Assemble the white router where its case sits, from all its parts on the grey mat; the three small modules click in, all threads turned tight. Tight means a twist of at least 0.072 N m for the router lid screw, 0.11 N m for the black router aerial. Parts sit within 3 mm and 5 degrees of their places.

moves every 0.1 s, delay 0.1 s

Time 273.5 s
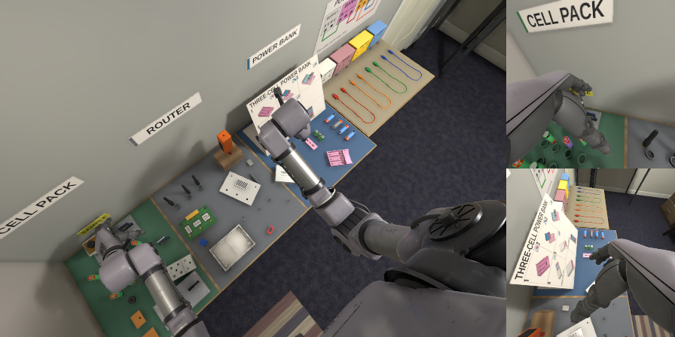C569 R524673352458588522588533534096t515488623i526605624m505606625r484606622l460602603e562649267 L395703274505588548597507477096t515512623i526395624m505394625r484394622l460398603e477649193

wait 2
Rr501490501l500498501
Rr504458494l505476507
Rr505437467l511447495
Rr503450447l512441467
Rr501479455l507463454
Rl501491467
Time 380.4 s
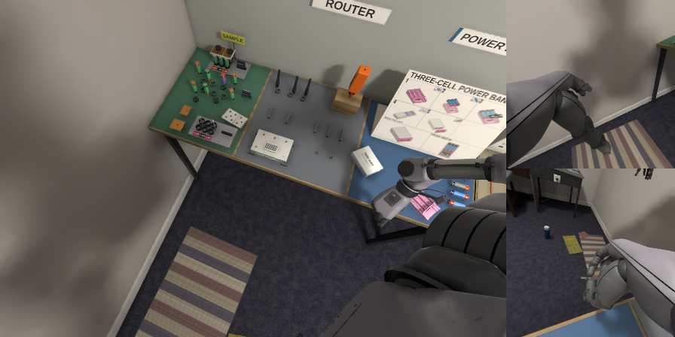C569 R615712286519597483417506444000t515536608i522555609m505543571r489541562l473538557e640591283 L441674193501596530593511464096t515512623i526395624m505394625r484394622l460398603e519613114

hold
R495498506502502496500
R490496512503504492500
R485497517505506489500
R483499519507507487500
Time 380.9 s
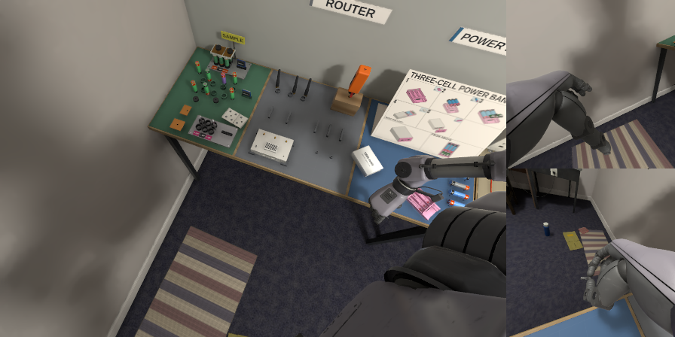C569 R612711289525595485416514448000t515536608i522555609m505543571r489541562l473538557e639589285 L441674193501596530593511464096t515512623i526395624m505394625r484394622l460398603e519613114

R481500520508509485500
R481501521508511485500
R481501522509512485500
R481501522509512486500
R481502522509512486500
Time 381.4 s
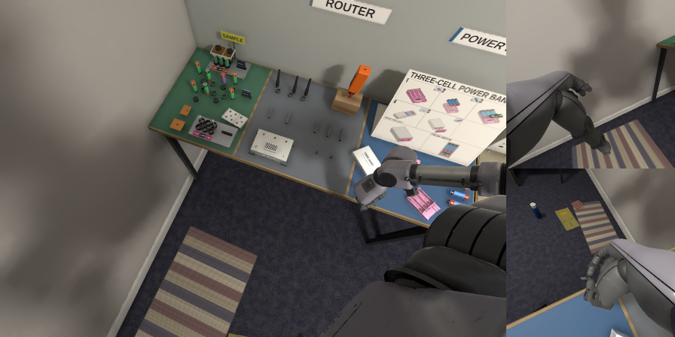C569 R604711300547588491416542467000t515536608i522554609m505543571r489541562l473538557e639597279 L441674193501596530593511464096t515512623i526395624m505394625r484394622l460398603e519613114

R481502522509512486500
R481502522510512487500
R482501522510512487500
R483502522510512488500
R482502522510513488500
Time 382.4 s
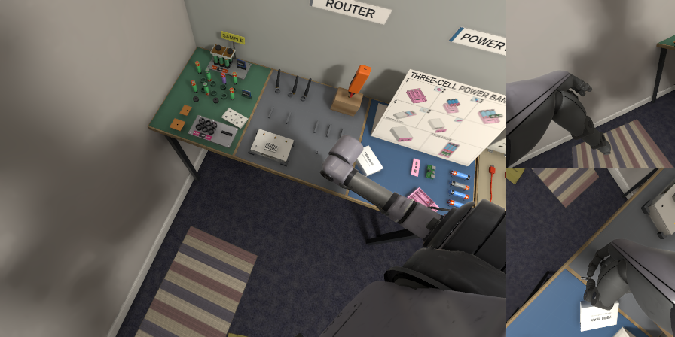C569 R586712322575565489438575523000t515536608i522554609m505543571r489541562l473538557e611639261 L441674193501596530593511464096t515512623i526395624m505394625r484394622l460398603e519613114

R480502519513512491500
R479502518514512491500
R478502517514511492500
R477501516515511493500
R476501515516510494500
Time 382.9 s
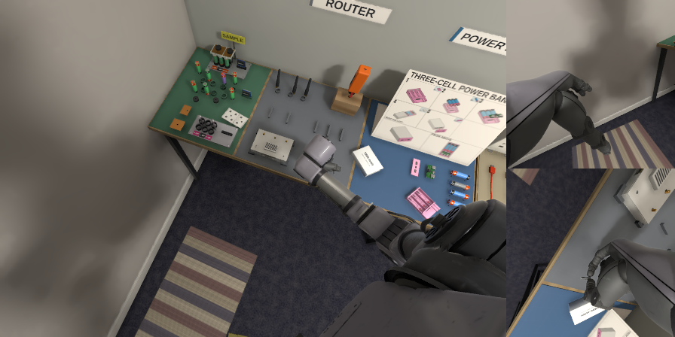C569 R575712332581557486458574553000t515536608i522554609m505543571r489541562l473538557e589649260 L441674193501596530593511464096t515512623i526395624m505394625r484394622l460398603e519613114

R476502513517509495500
R475502512518509495500
R475501511518508497500
R475501510518507498500
R475501509519506498500
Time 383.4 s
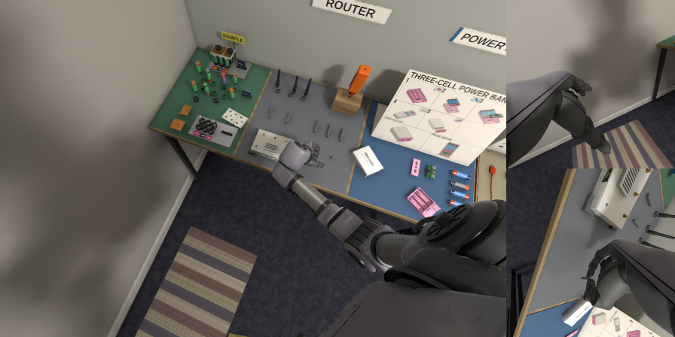C569 R563712338583555489474556579000t515536608i522554609m505543571r489541562l473538557e571653259 L441674193501596530593511464096t515512623i526395624m505394625r484394622l460398603e519613114

R475501509519505499500
R475500509519504501500
R475500509520503502500
R475501509520502503500
R475501508520501504500
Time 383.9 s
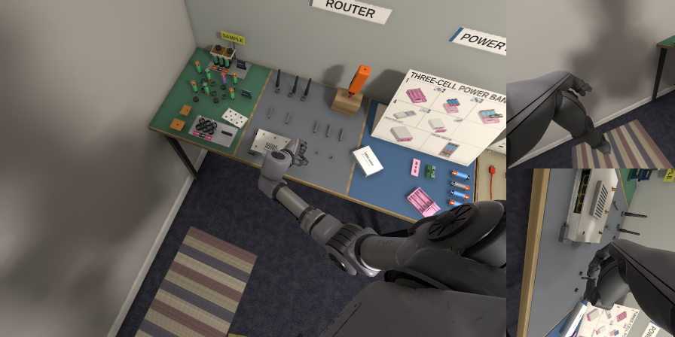C569 R550713343582557501481525595000t515536608i522554609m505543571r489541562l473538557e560653258 L441674193501596530593511464096t515512623i526395624m505394625r484394622l460398603e519613114

R476501508519500505500
R475502508519500506500
R478503507517499506500
R480504507515498505500
R485506505510498504500
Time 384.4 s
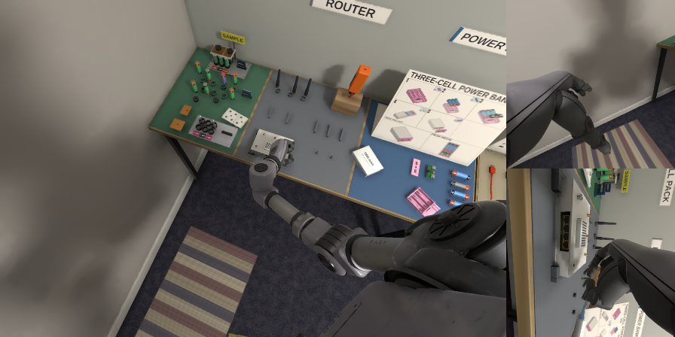C569 R537714348577561520480492598000t515536608i522554609m505543571r489541562l473538557e553653257 L441674193501596530593511464096t515512623i526395624m505394625r484394622l460398603e519613114

R490508503506499503500
R496505502
R499503501
hold
hold
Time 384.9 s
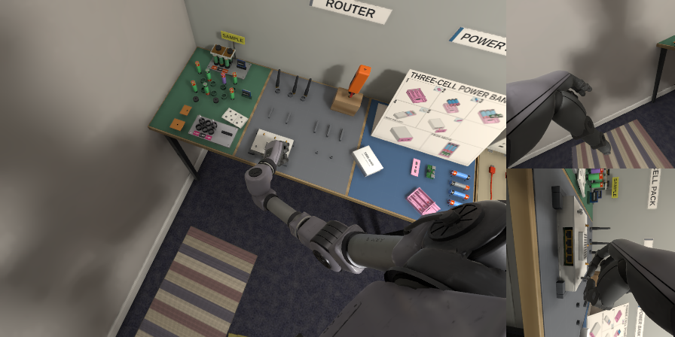C569 R533716350574562526479484597000t515536608i522554609m505543571r489541562l473538557e550652259 L441674193501596530593511464096t515512623i526395624m505394625r484394622l460398603e519613114

hold
R501501501
hold
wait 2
R500502499
R500503499
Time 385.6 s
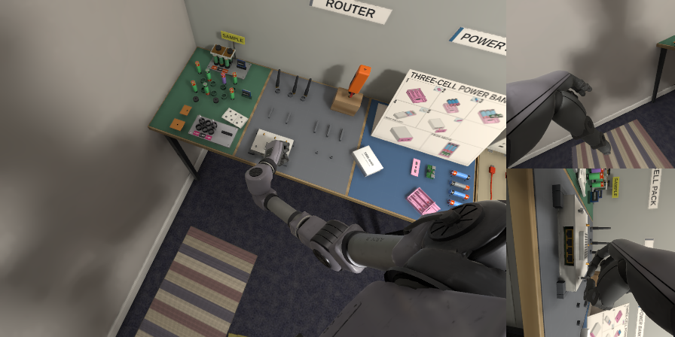C569 R534717350574562526479484597000t515536608i522554609m505543571r489541562l473538557e550652260 L441674193501596530593511464096t515512623i526395624m505394625r484394622l460398603e519613114

hold
R500502500
hold
R499501500
hold
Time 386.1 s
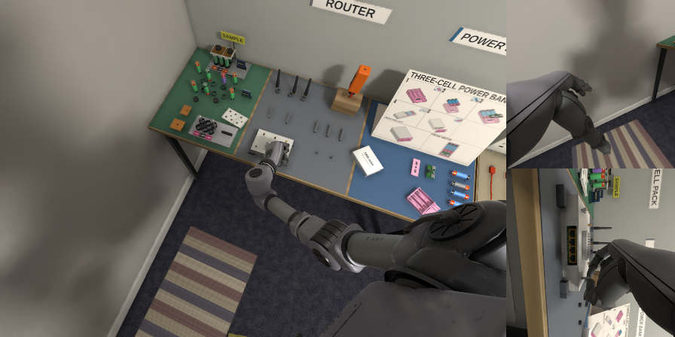C569 R534718350574562526479484597000t515536608i522554609m505543571r489541562l473538557e550652260 L441674193501596530593511464096t515512623i526395624m505394625r484394622l460398603e519613114

R499501500
R500501499
R499501498
hold
R499500499
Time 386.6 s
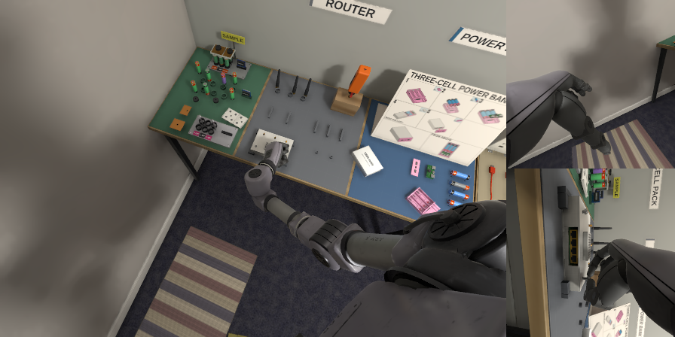C569 R533718349574562526479484597000t515536608i522554609m505543571r489541562l473538557e550652260 L441674193501596530593511464096t515512623i526395624m505394625r484394622l460398603e519613114

R499500499
R498501498
R499501498
R501501499
hold
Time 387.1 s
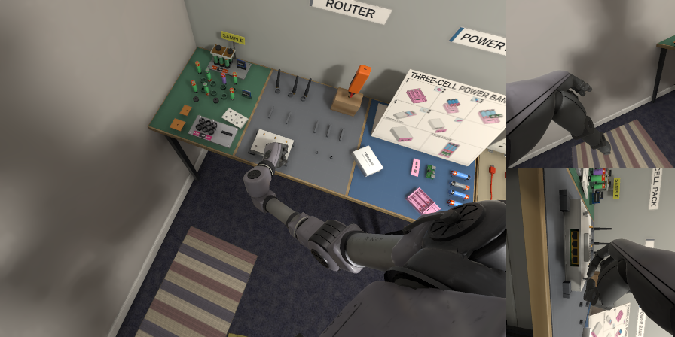C569 R532718349574562526479484597000t515536608i522554609m505543571r489541562l473538557e549652260 L441674193501596530593511464096t515512623i526395624m505394625r484394622l460398603e519613114

R502501500
R500501501
hold
R499501500
R500502499
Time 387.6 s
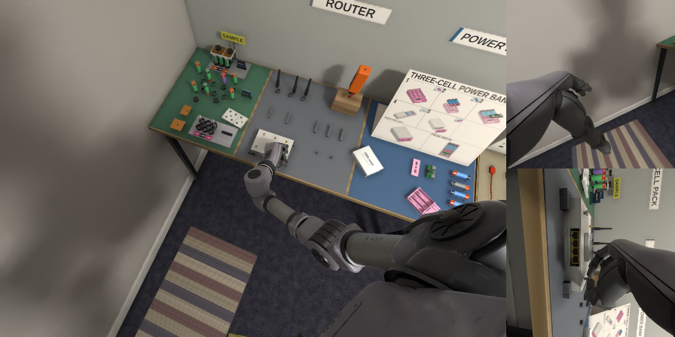C569 R533719349574562526479484597000t515536608i522554609m505543571r489541562l473538557e549652260 L441674193501596530593511464096t515512623i526395624m505394625r484394622l460398603e519613114

hold
R501502499
hold
hold
hold
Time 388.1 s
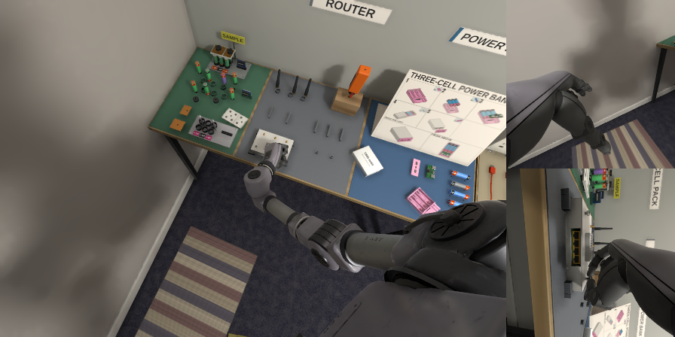C569 R533719349574562526479484597000t515536607i522554609m505543571r489541562l473538557e549652260 L441674193501596530593511464096t515512623i526395624m505394625r484394622l460398603e519613114

hold
R501500499
R501500498
R501501497
R501501498
hold
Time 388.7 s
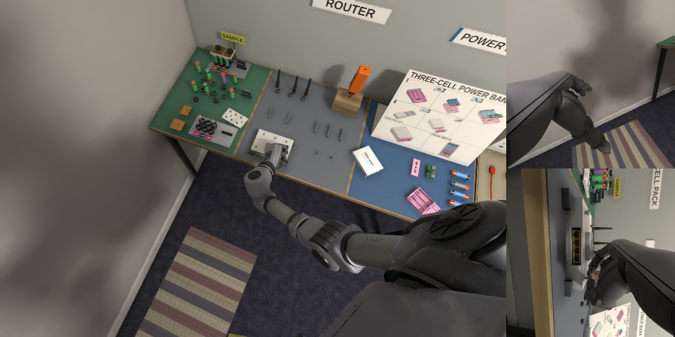C569 R533719348574562526479484597000t515536607i522554609m505543571r489541562l473538557e549652260 L441674193501596530593511464096t515512623i526395624m505394625r484394622l460398603e519613114

hold
R500501500t501501500m500500499
hold
R500500500
hold
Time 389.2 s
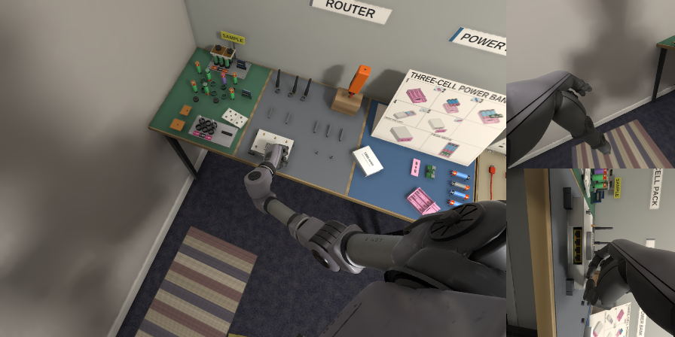C569 R533720348574562526479484597000t515536608i522554609m505543570r489541562l473538557e549652260 L441674193501596530593511464096t515512623i526395624m505394625r484394622l460398603e519613114

hold
hold
R500501501
hold
hold
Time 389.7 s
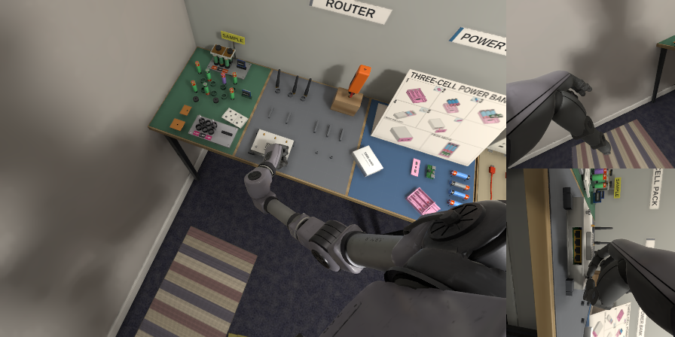C569 R533720348574562526479484597000t516536608i522554609m505543570r489541562l473538557e549652260 L441674193501596530593511464096t515512623i526395624m505394625r484394622l460398603e519613114

R499500500
hold
hold
hold
hold
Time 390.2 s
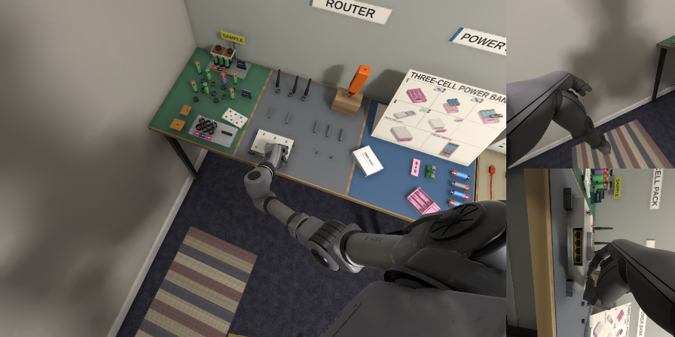C569 R533720348574562526479484597000t516536608i522554609m505543570r489541562l473538557e549652260 L441674193501596530593511464096t515512623i526395624m505394625r484394622l460398603e519613114

Rt500501500i500499500
Rt500499500i500501500
hold
Rt500499500i500501500
Rt500498500i500502500
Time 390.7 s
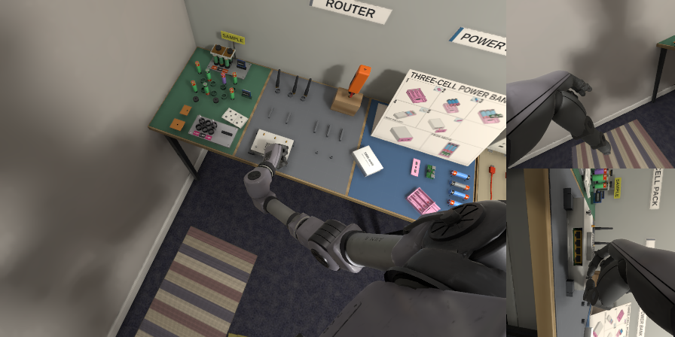C569 R533720348574562526479484597000t515535608i522555609m505543570r489541562l473538557e549652260 L441674193501596530593511464096t515512623i526395624m505394625r484394622l460398603e519613114

Rt500496500i500504500
Ri500505500
Rt500499500
Ri500503500
R499499500
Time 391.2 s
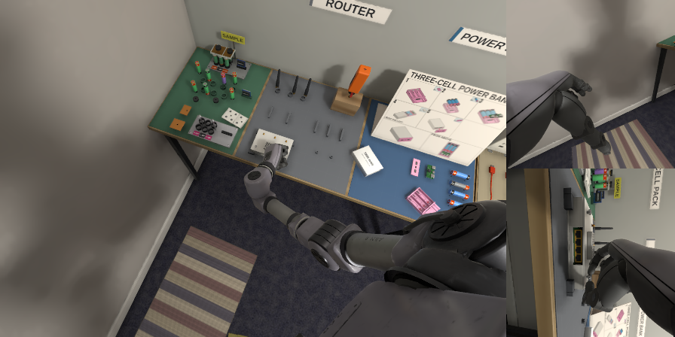C569 R533720348574562526479484597005t515531608i522559609m505543570r489541562l473538557e549652260 L441674193501596530593510464096t515512623i526395624m505394625r484394622l460398603e519613114

R496494499
R493489498
R494485498m500500502r500500502l500500501
R497485498m500500503r500499503l500500502
R500490499m500500503l500500502
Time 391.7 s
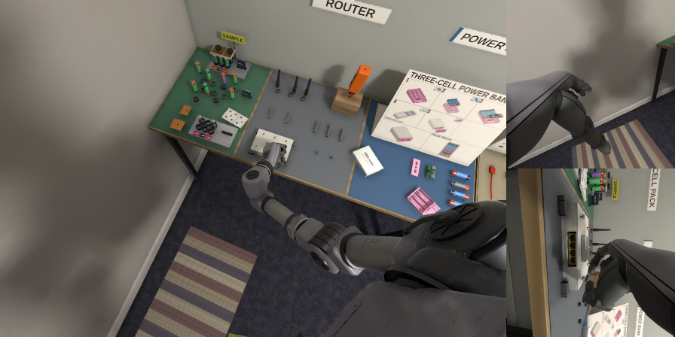C569 R531716348574562526479484597005t515532608i522561609m505543570r489541563l473538557e549652258 L441674193501596530593511464096t515512623i526395624m505394625r484394622l460398603e519613114

Rm500500502r500500502
Rr500500501l500500501
Rm500500501
Ri500500501
Rt500497504i500505506m500500504r500500501
Rt499485513i501518515m500503521r500498513l500498506
Rt499472516i503534515m500525542r500511539l500500526
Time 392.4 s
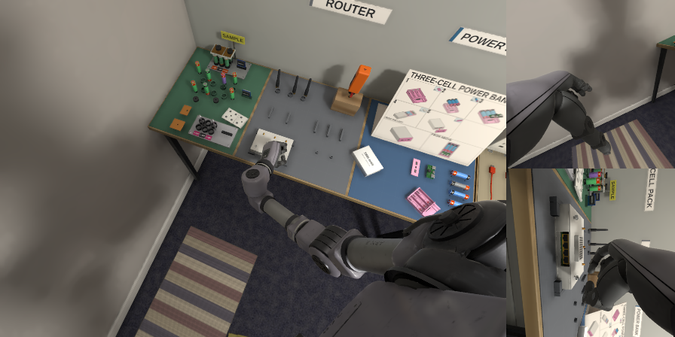C569 R531713347574562526479484597007t515531609i522562611m505543575r489540566l473538559e549652257 L441674193501596530593511464096t515512623i526395624m505394625r484394622l460398603e519613114

Rt500467511i503533508m500549544r497547553l496525546
Rt501471502i502524500m500557527r495564539l489555539
Rm500533508r496546515l488558516
Rm500518500r498524500
Rr499510498l497514495
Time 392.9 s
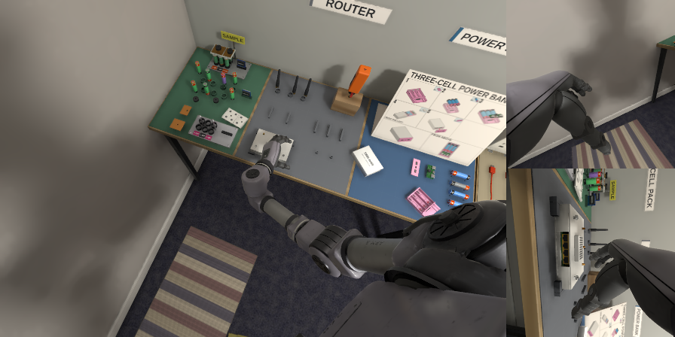C569 R531713347574562526479484597096t515490624i526604625m505599626r485596623l464585609e549652257 L441674193501596530593511464096t515512623i526395624m505394625r484394622l460398603e519613114

R500498500t500502500i500498500m500498499r500502499l502490503
R500488500500501502500t500505501i500495500m500491499r500494499l503487504
R500476500499502504500t500508501i499493500m500489500r501490500
R501461501498504507500t500510500i499492499m500489500r501490500
R502452502497506509500t500511500i499491499m500489500r501490500
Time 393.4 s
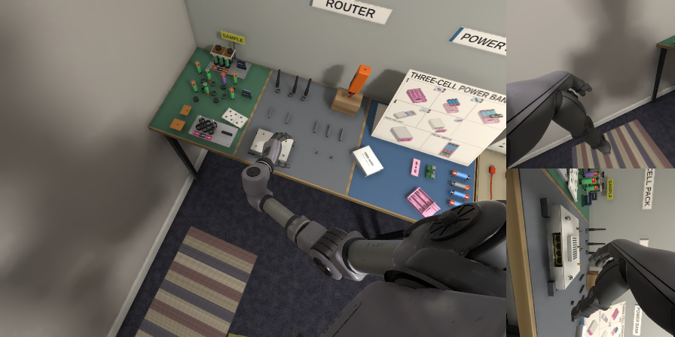C569 R531708347573564525481484597089t515494624i525597626m505596625r485598622l464585609e550653255 L441674193501596530593510464096t515512623i526395624m505394625r484394622l460398603e519613114

R507446507497507511500t499510500i499490500m500495500r501490500
R513449512497507511500i499495500m500495500r500496500
R522456521498507511500t500506500i499495500m500496500r500496500
R529465528498507511500t500502500i500498500m500499500
R536474534498507511500t500503500i500497500m500500501
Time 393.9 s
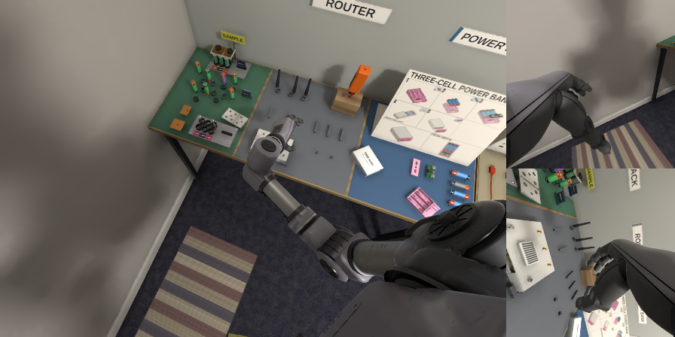C569 R535684352561578514495487599063t515507624i524586625m505585625r486586622l464584609e555653256 L441674193501596530593510464096t515512623i526395624m505394625r484394622l460398603e519613114

R539482537498506511500i500499500m500499500r500499500
R540486537499506511500t500503500i500498500
R541487538499507511500t500501500i500499500
R541488538499507512500i500500501
R540488537499507512500i500501500
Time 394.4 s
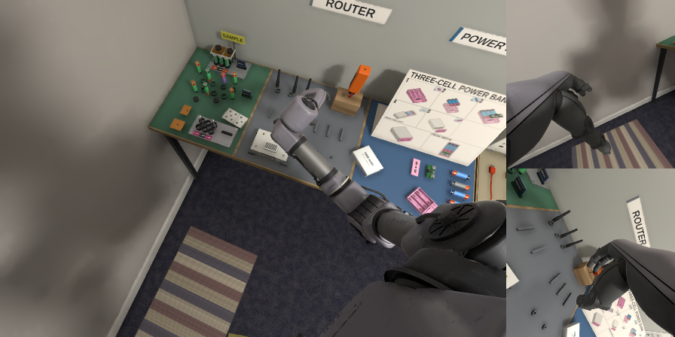C569 R555675370545589505509490599058t515511624i524583625m505584625r486584622l464584609e576648277 L441674193501595530593510464096t515512623i526395624m505394625r484394622l460398603e519613114

R540488536500507512500
R540488537500507512500
R541488538501506512500
R541488537501507512500
R540489536501507512500
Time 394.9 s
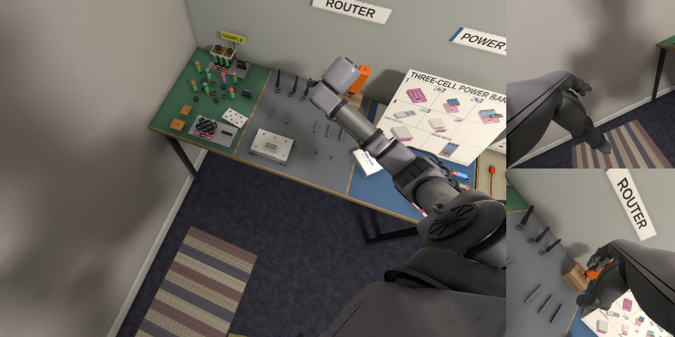C569 R574669389525597499522495597058t515510624i524584625m505583625r486584622l464584609e599631295 L441674193501595530593510464096t515512623i526395624m505394625r484394622l460398603e519613114

R540489537501507512500
R540489536502506511500
R539491534502506511500
R530496527502505508500
R521501519502503505500
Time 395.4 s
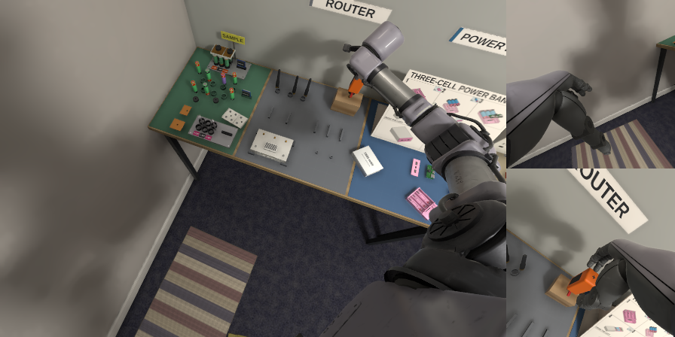C569 R594664407505600499534499594058t515511624i524584625m505583625r486584622l464584609e608616306 L441674193501595530593510464096t515512623i526395624m505394625r484394622l460398603e519613114

R509503509501501502500
R503502503
hold
hold
hold
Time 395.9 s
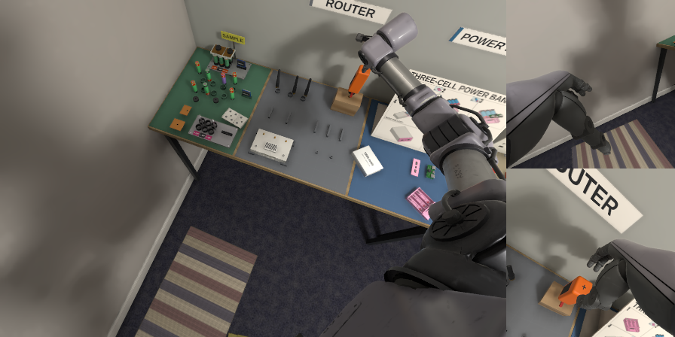C569 R599664413500600500537500593058t515511624i524584625m505583625r486584622l464584609e606614308 L441674193501596530593511464096t515512623i526395624m505394625r484394622l460398603e519613114

hold
R499501500
hold
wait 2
R500507501
R500515501500499500500
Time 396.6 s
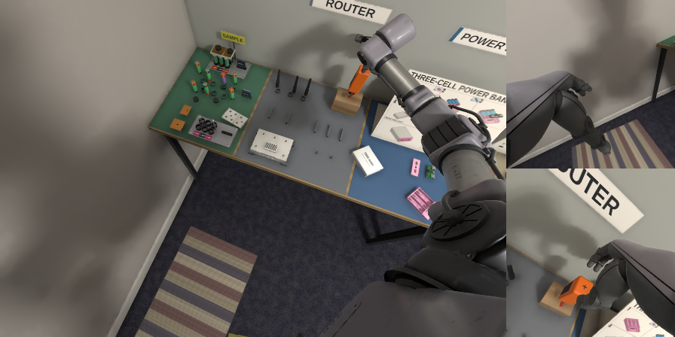C569 R599664413500600500537500593058t515511624i524584625m505583625r486584622l464584609e606614308 L441674193501596530593511464096t515512623i526395624m505394625r484394622l460398603e519613114

R499523500
R500525500500499500500
R500523500
R500517500
R500512500
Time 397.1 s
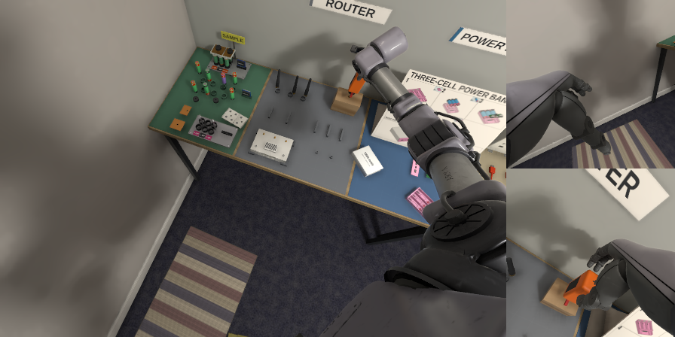C569 R599675413500600500536500593058t515511624i524584625m505583625r486584622l464584609e600619308 L441674193501596530593511464096t515512623i526395624m505394625r484394622l460398603e519613114

R500509500
R500505500
hold
hold
Rt500502500i500498500m500499500r500498500l500499500
